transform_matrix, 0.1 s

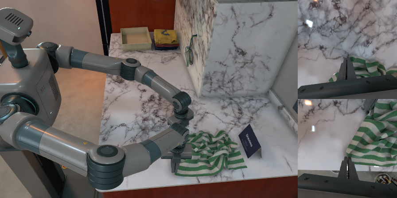R 689 -257 29, 2 0 -100, 100 -8 2, 4. L 746 -58 26, 6 3 -100, 87 49 7, 2. Base. Camera 548 -807 959, 3 75 -66, 100 -5 -1
right matrix: 0.078 0.997 0.017 0.689 0.997 -0.078 0.003 -0.257 0.004 0.016 -1.000 0.029; gripper: 0.004
left matrix: -0.494 0.867 0.064 0.746 0.870 0.493 0.033 -0.058 -0.003 0.072 -0.997 0.026; gripper: 0.002
base: 0.000 0.000 0.000

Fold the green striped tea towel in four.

right matrix: 0.078 0.997 0.016 0.689 0.997 -0.078 0.002 -0.257 0.004 0.016 -1.000 0.034; gripper: 0.005
left matrix: -0.493 0.868 0.064 0.744 0.870 0.492 0.033 -0.058 -0.002 0.072 -0.997 0.034; gripper: 0.000
